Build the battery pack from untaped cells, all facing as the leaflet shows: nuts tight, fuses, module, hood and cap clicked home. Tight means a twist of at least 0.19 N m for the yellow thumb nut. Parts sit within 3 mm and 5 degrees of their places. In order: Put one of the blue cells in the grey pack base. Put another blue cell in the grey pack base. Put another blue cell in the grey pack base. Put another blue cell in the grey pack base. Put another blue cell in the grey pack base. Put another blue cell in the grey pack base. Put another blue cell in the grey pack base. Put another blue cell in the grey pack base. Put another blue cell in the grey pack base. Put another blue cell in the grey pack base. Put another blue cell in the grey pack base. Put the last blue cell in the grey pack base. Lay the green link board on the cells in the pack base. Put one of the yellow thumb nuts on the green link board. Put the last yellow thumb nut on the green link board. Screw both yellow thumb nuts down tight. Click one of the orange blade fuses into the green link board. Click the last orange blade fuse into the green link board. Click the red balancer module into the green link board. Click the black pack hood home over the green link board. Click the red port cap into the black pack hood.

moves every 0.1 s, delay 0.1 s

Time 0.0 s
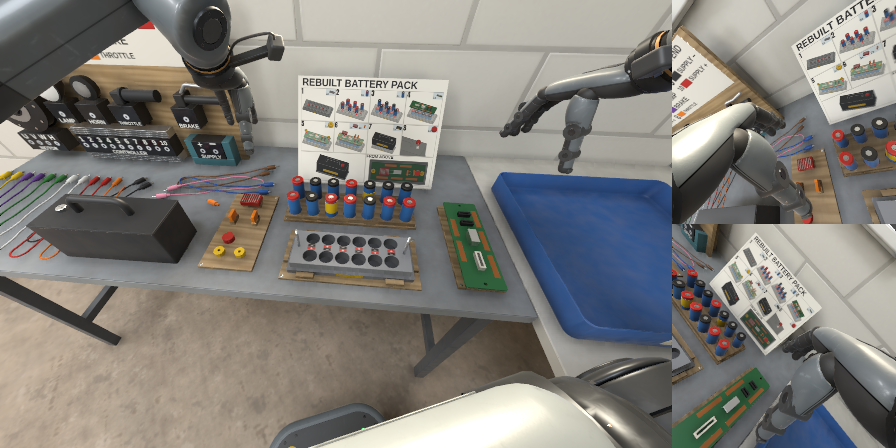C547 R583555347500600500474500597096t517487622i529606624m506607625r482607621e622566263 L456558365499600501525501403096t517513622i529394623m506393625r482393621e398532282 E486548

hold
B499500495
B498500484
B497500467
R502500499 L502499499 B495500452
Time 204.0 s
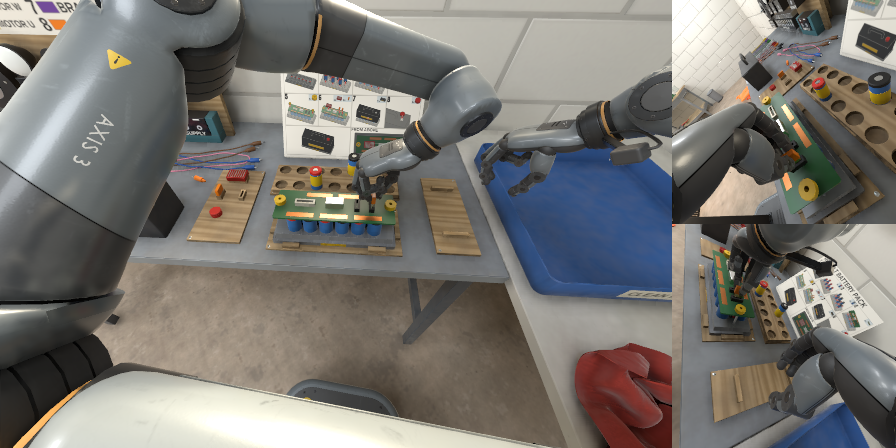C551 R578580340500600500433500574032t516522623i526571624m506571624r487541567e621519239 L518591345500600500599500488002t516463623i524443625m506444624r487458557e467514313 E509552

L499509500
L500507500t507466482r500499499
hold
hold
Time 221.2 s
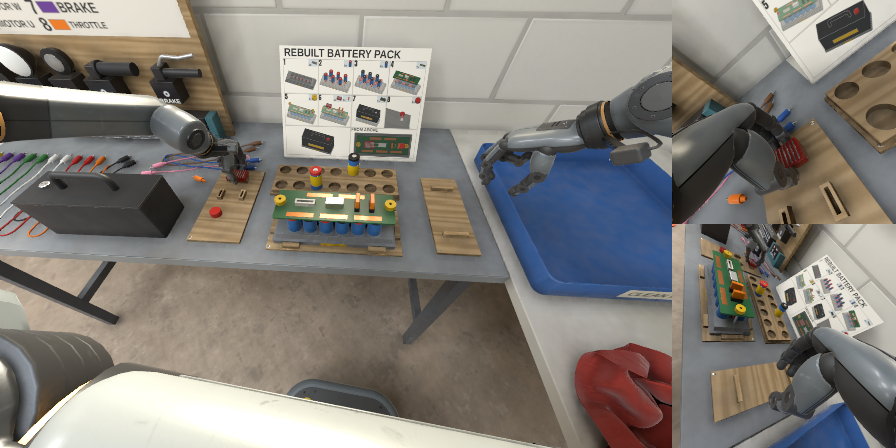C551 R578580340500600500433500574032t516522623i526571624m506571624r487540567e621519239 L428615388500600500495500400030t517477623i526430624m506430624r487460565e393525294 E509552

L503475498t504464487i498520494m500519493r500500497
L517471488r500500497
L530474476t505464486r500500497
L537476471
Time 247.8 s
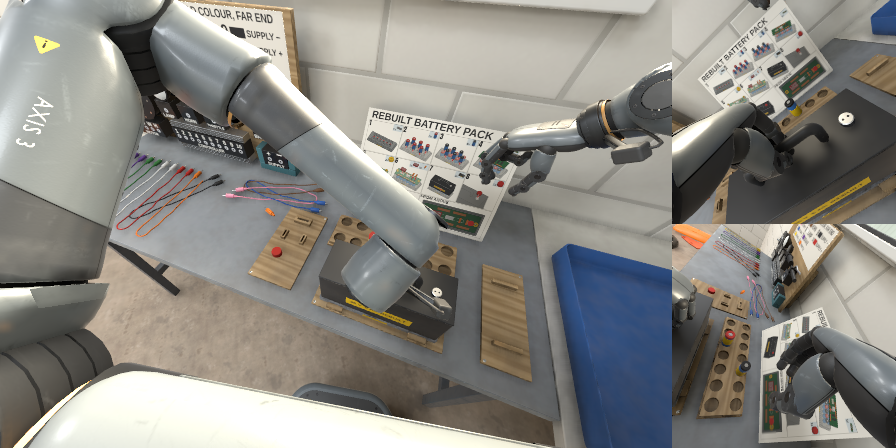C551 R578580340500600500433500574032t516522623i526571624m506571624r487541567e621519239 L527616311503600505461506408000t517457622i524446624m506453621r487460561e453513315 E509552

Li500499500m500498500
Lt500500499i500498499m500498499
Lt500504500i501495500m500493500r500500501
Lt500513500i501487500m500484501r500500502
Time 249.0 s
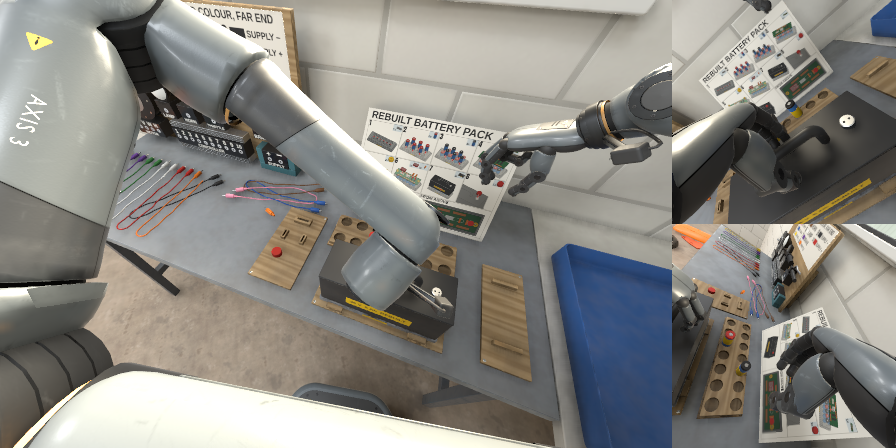C551 R578580340500600500433500574032t516522623i526571624m506571624r487541567e621519240 L527614311503600505461506408042t517483624i526424625m506424624r487460567e452513315 E509552

L497473502500499500500
L487471506499495500500
L474476512499490500500
L463486518499486500500
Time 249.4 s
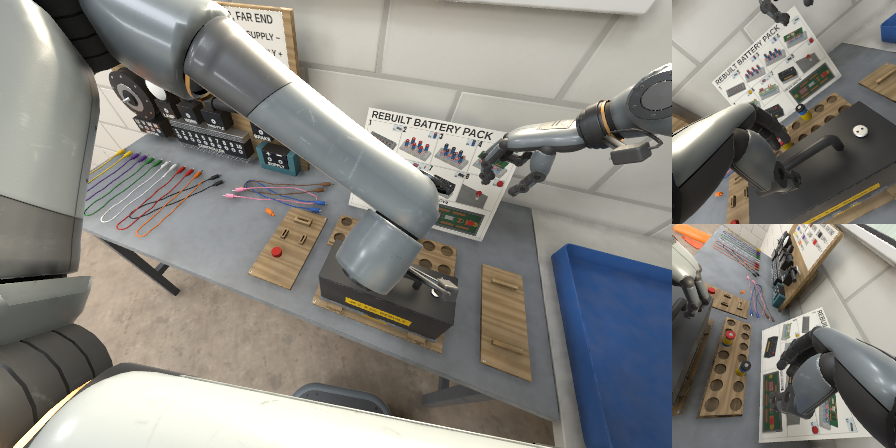C551 R578580340499600500433500574032t516522623i526571624m506571624r487541567e620519240 L523604313503600505466505406042t517483624i526424625m506424624r487460567e445507312 E509552

L457497522499484500500
L456503522499483500500e467500492
L456507521499482501500e471502492
L458513520499482501500e475507496
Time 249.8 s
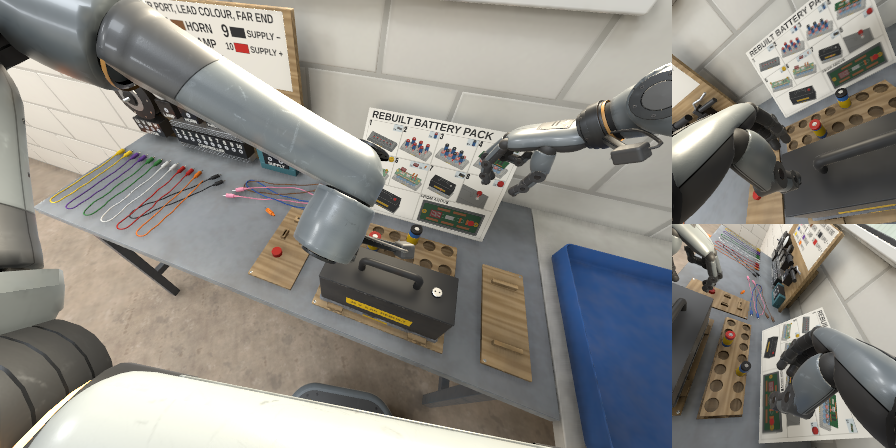C551 R578580340500600500433500574032t516522623i526571624m506571624r487541567e621519239 L504602322503600504490504401042t517483624i526424625m506424624r487460567e430506308 E509552

L460520519499482501500e480511500
L461525519499483501500e485514502
L462528519499483501500e487515503
L464529518499482500500e490516504
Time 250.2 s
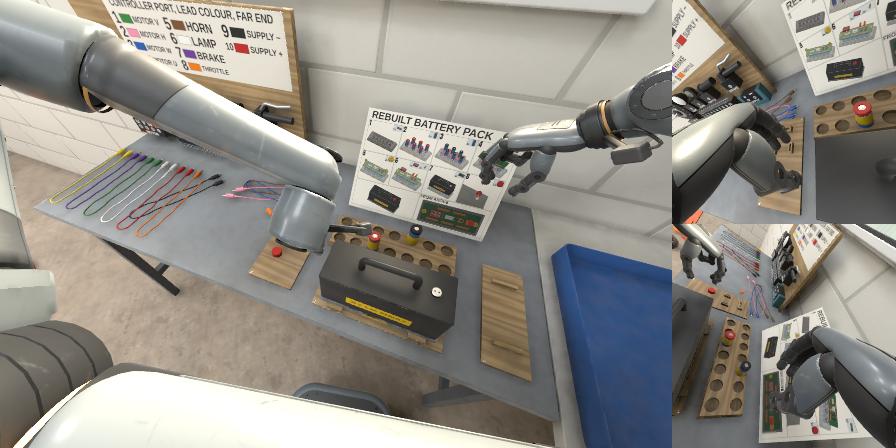C551 R578580340500600500433500574032t516522623i526571624m506571624r487541567e621519239 L484613332501600502520501402042t517483624i526424625m506424624r487460567e418512308 E509552

L464530518500482500500
L464530517500483501500
L464531517499483501500
L464531517499482501500
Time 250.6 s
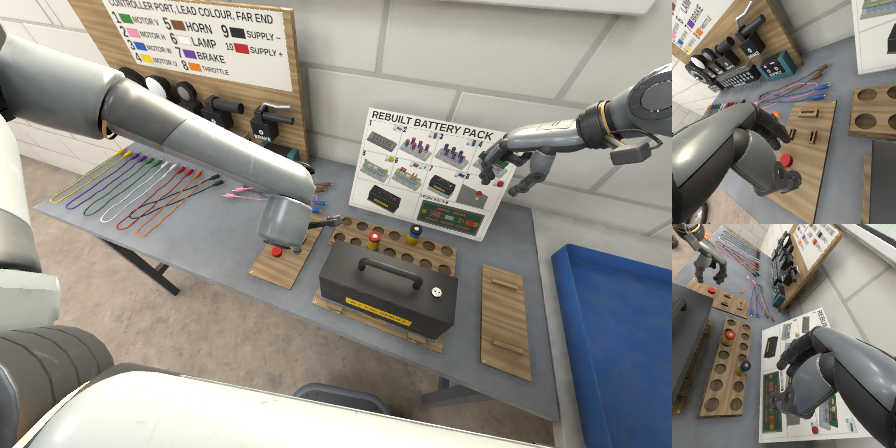C551 R578580340500600500433500574032t516522623i526571624m506571624r487541567e621519240 L470625339501600501543501410042t517483624i526424625m506424624r487460567e415518309 E509552

L466531516499483501500
L475528512500487501500
L485523507500492500500
L493513503
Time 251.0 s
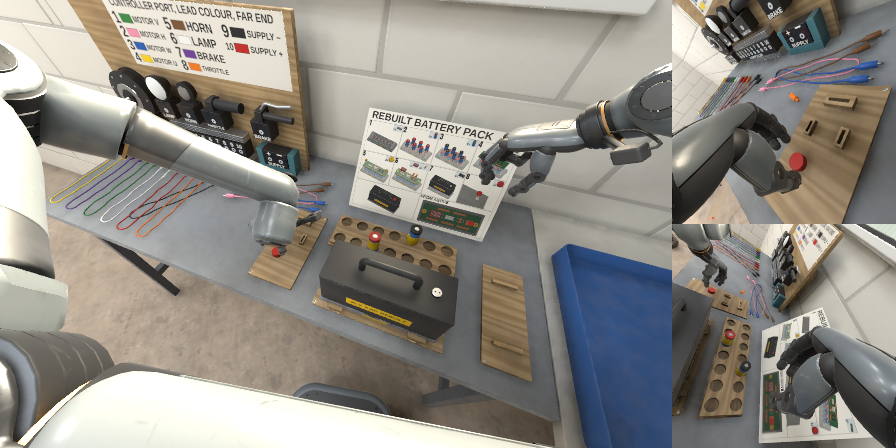C551 R578580340500600500433500574032t516522623i526571624m506571624r487541567e621519239 L457638345500600500562500421042t517483624i526424625m506424624r487460567e413527311 E509552

hold
hold
hold
L500506500
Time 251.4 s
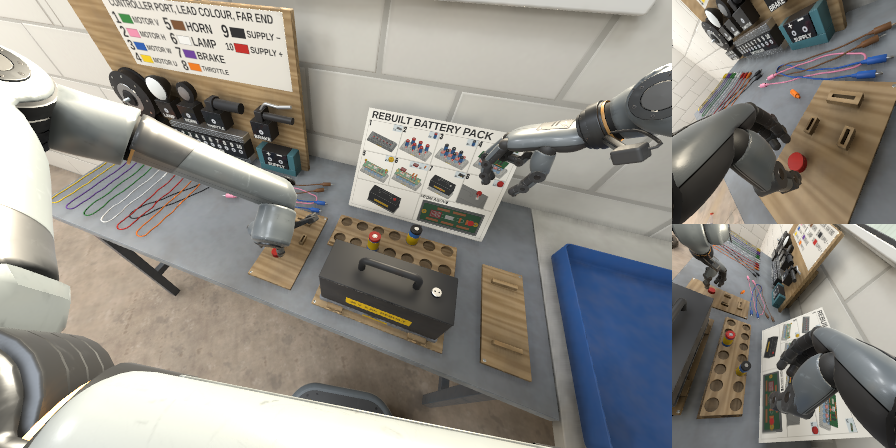C551 R578580340500600500433500574032t516522623i526571624m506571624r487541567e621519240 L456641345500600500563500422042t517483624i526424625m506424624r487460567e413529312 E509552

L501512500
L501514499
L500512500
L500507499
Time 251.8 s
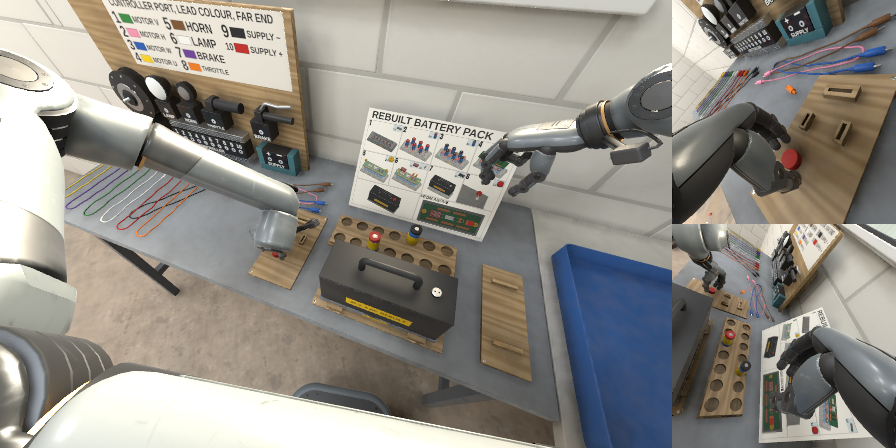C551 R578580340500600500433500574032t516522623i526571624m506571624r487541567e621519239 L456646345500600500563500422042t517483624i526424625m506424624r487460567e415532314 E509552

hold
hold
hold
Lt500495500i499506500m500505500
hold
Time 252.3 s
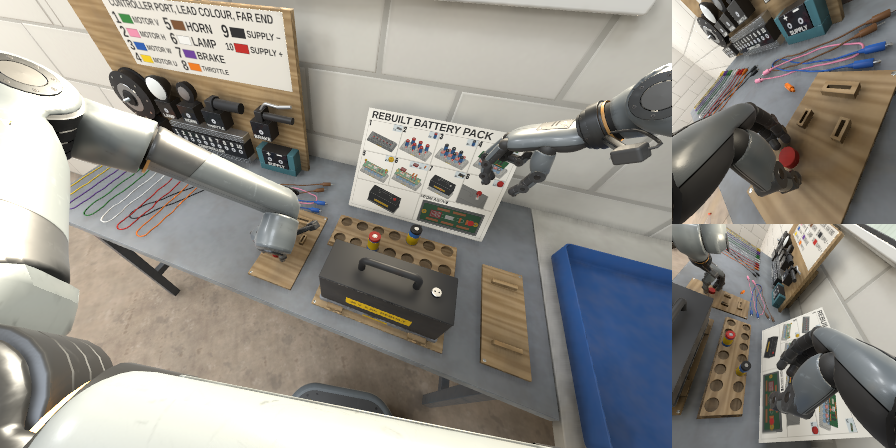C551 R578580340500600500433500574032t516522623i526571624m506571624r487541567e621519240 L456647345500600500563500422042t517483624i526424625m506424624r487460567e415533314 E509552

Lt500495500i499506500m500505500
Lt500496500i499506500m500505500
Lt500496500i499506500m500505500
Lt500495500i499506500m500505500
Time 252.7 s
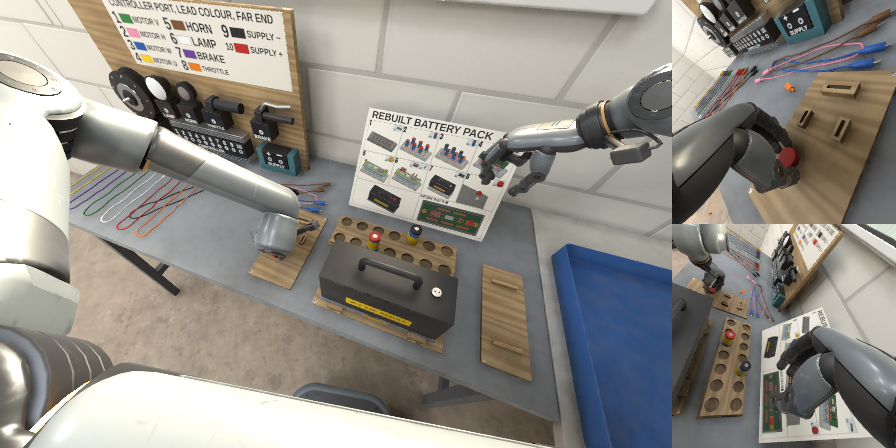C551 R578580340500600500433500574032t516522623i526571624m506571624r487541567e621519240 L456646345500600500563500422026t517476624i525434625m506432624r487460567e415533314 E509552

Lt500495500i499507500m500505500
Lt500500499i500501499m500505500
Lt500497499i500504499m500501500
Lt501488497i499507498m500503498r500500499
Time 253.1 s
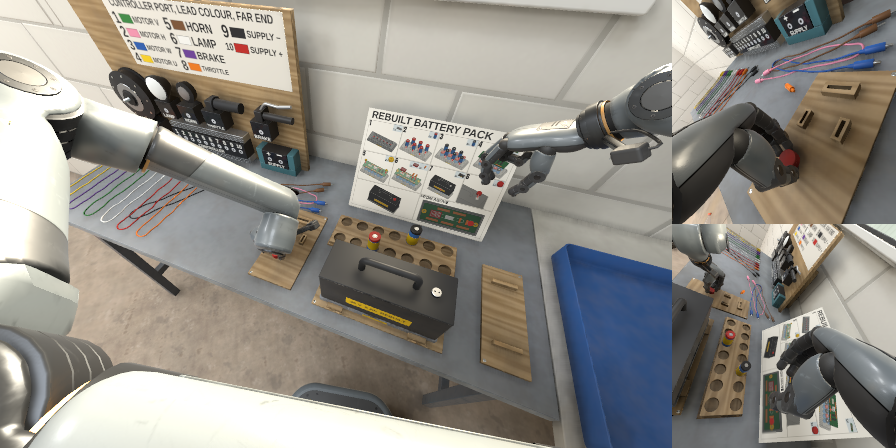C551 R578580340500600500433500574032t516522623i526571624m506571624r487541567e621519240 L456646345500600500563500422023t517476624i525436625m506436625r487460567e415533314 E509552

Lt502479495i499511497m500506497r500500497
Lt502481495
L500493500i499511497r500500497
L500481500m500507497r500500497e498486495
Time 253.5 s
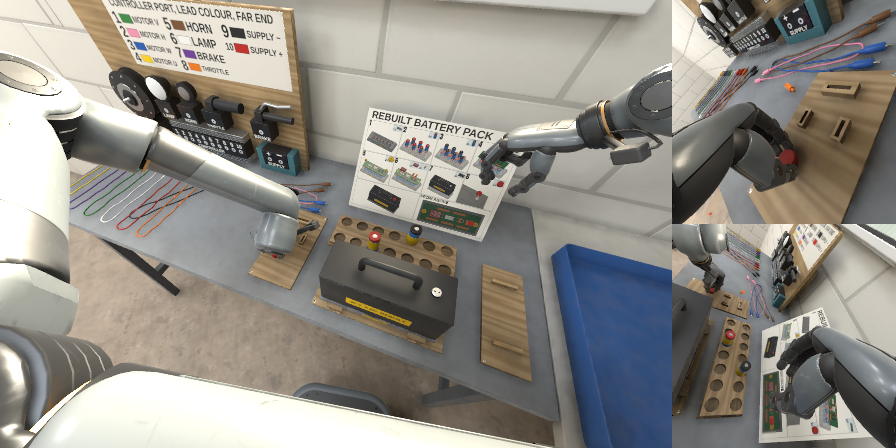C551 R578580340500600500433500574032t516522623i526571624m506571624r487541567e621519240 L456646345500600500563500422019t516472623i525437625m506436624r487460564e415533314 E509552

L508471497500502500500t503483495i499511496r500500497
L521466490500506500500i499511496m500507497r500500497
L531464485500509500500t503483495i499511496r500500497
L536464484500510500500t503480494i499512496m500508497
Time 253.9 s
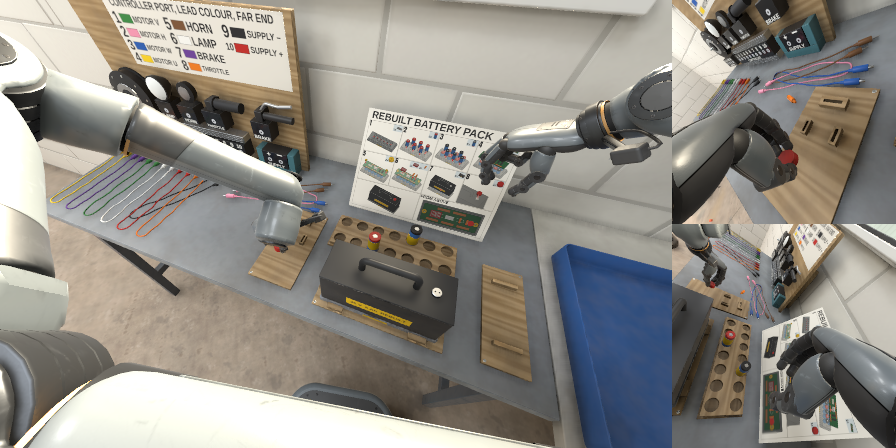C551 R578580340500600500433500574032t516522623i526571624m506571624r487541567e621519240 L463633342500600500558500419017t516472623i525438625m506437624r487460560e414525312 E509552

L537465484500510501500t503478493i499513496m500509497r500499498
L536466484500510500500r500499498
L537466483500511500500
L538467482499511500500i499513495r500499499
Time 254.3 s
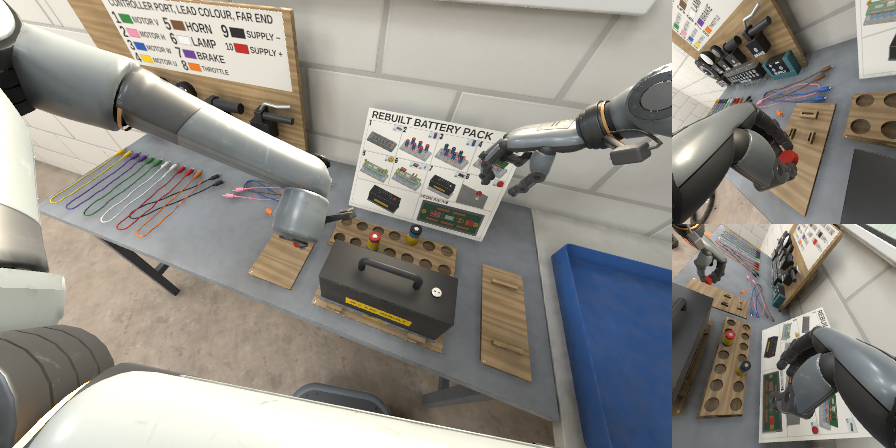C551 R578580340500600500433500574032t516522623i526571624m506571624r487541567e621519240 L481616334500600501543501410016t516471623i525438625m506438624r487459557e421515311 E509552

L539470483499510500500
L541472482500510500500e525484500
L543477481500511500500e529486501
L545484480500511499500e533492503
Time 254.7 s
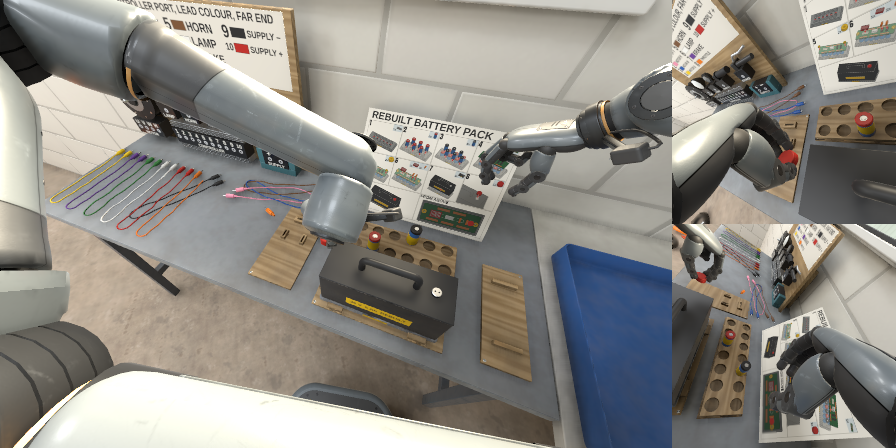C551 R578580340500600500433500574032t516522623i526571624m506571624r487541567e621519240 L499603326499600500527501404016t516471623i525439625m506438624r487458557e432508311 E509552

L547491479500510499500e537497505
L548496478499511500500e542500504
L548499478499511500500
L548500478500510499500
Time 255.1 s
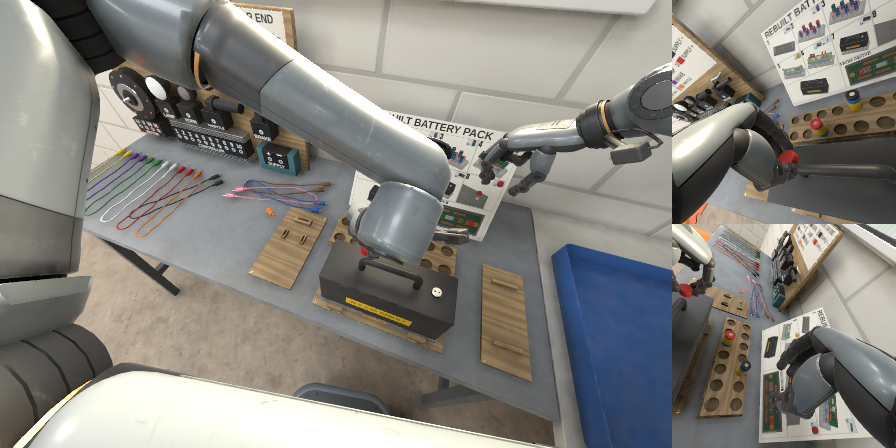C551 R578580340500600500433500574032t516522623i526571624m506571624r487541567e621519240 L520601316499600500511500401016t516471623i525439625m506438624r486458557e450508313 E509552

L547500478500510499500
L548500477500511499500t505478493m500508496r500499500
L546501478500510499500
L541502481500509499500
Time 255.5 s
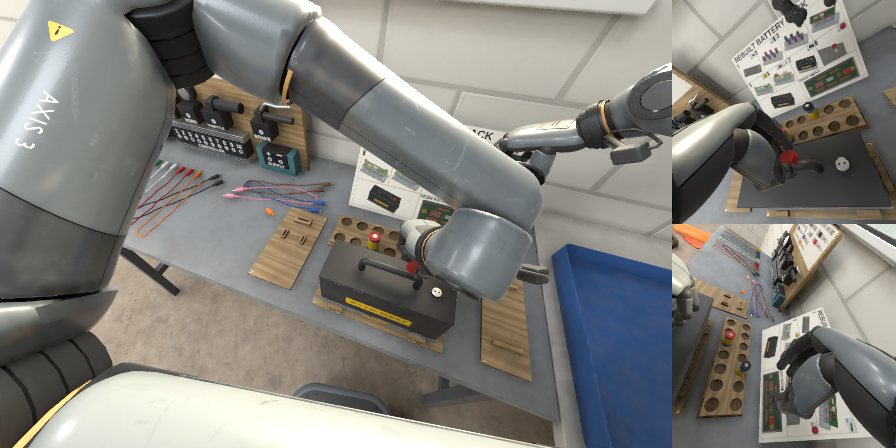C551 R578580340500600500433500574032t516522623i526571624m506571624r487541567e621519240 L541601307499600500496500400016t517471623i525439625m506438623r486457557e468511311 E509552

L530508486500507499500
L515516493
L504516498500501499500
L500508500
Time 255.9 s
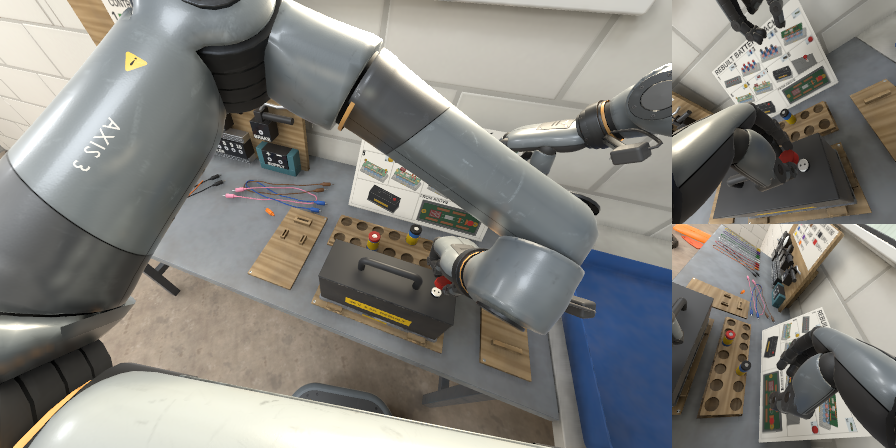C551 R578580340500600500433500574032t516522623i526571624m506571624r487541567e621519240 L550607303499600500490500401016t517471623i525439625m506439623r486457557e477515309 E509552

hold
hold
hold
L500507501
L501514501
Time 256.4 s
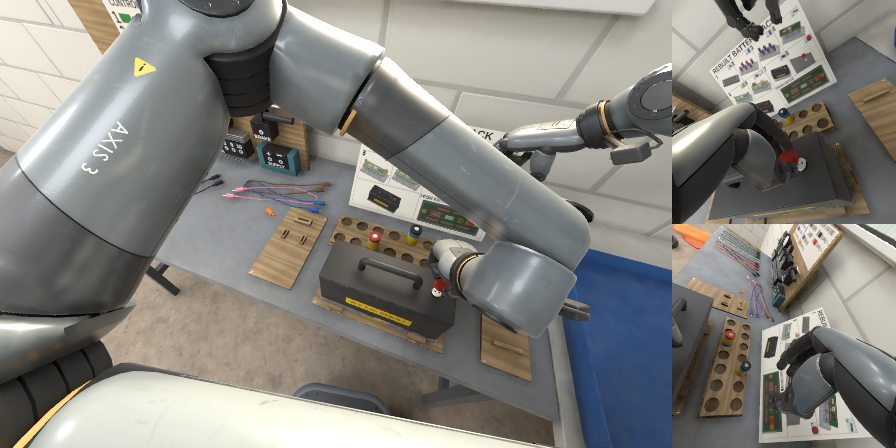C551 R578580340500600500433500574032t516522623i526571624m506571624r487541567e621519240 L550607303500600500490500401016t517471623i525439625m506439623r486457557e477516310 E509552

L501515501
L500512501
L500509499500501500500
L500506499500503500500
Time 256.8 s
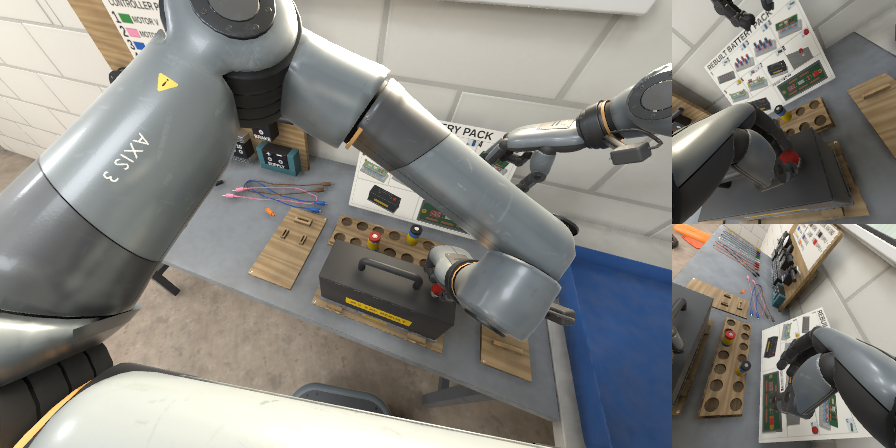C551 R578580340500600500433500574032t516522623i526571624m506571624r487541567e621519239 L550613303500600500490500401017t517471623i525438625m506438623r486457557e479519310 E509552

L499506499500507500500t500490496i499507498m500505498
L499507499499511500500
L499508499499514500500m500505499
L498507498500516501500
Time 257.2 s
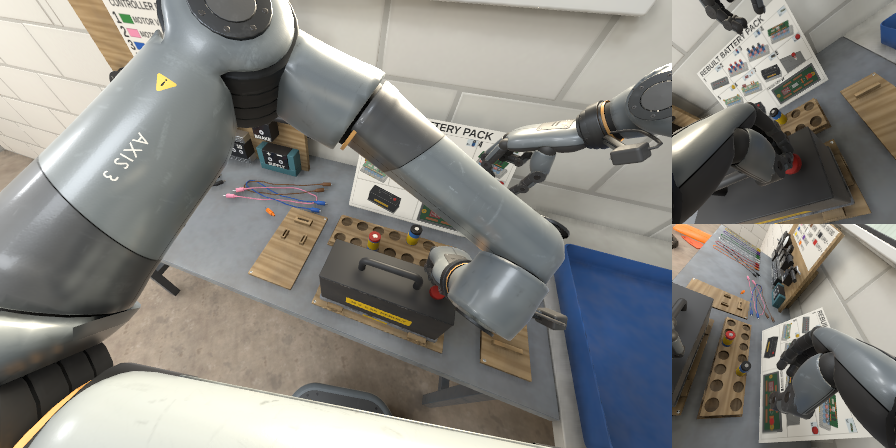C551 R578580340500600500433500574032t516522623i526571624m506571624r487541567e621519240 L551614304501600500480501402000t519456619i524446623m506443621r486457557e478518311 E509552

L498507497500518501500
L498506497499517500500
L498505496499511500500t500495498
hold
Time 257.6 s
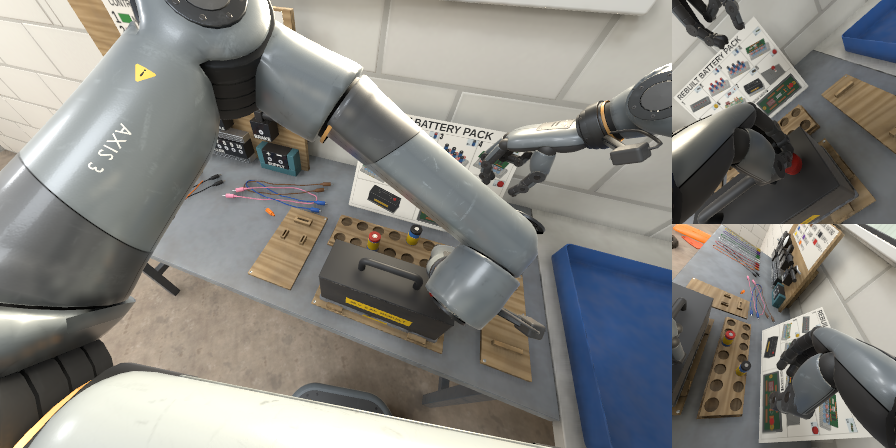C551 R578581340500600500433500574032t516522623i526571624m506571624r487541567e621519239 L551615304501600501455501411000t519454618i524445623m506442623r486457557e472517312 E509552

L498504496
hold
L498504496499499501500
L499504498499493501500
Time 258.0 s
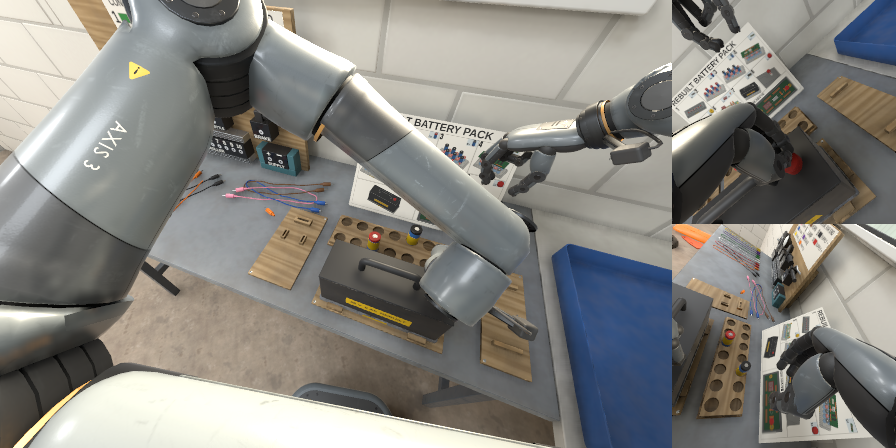C551 R578580340500600500433500574032t516522623i526571624m506571624r487541567e621519239 L551615304501600501454501411000t518454618i524444624m506442623r486457557e472517312 E509552

L500504500499486501500
L500504501500483501500
L499504500500483501500
L499504500500484501500
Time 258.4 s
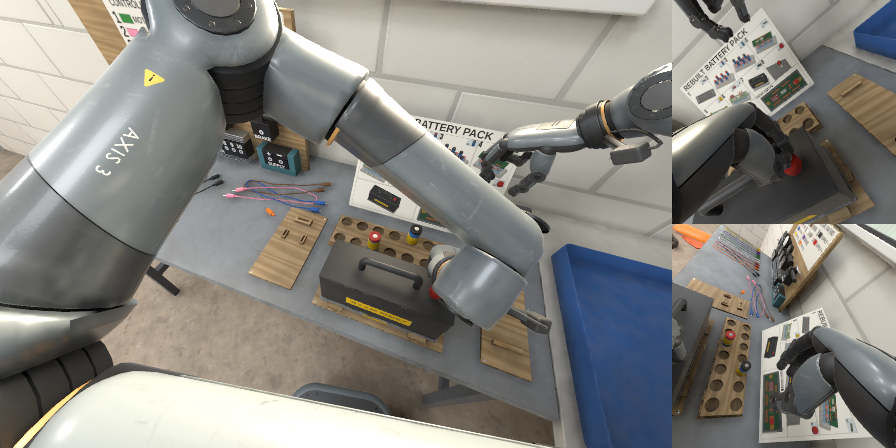C551 R578580340500600500433500574032t516522623i526571624m506571624r487541567e621519240 L551615304501600500473501404000t517455618i524446623m506442623r486457557e477519311 E509552

L499505500500485501500
L499505500500491500500
hold
L499505499499499501500m500506497
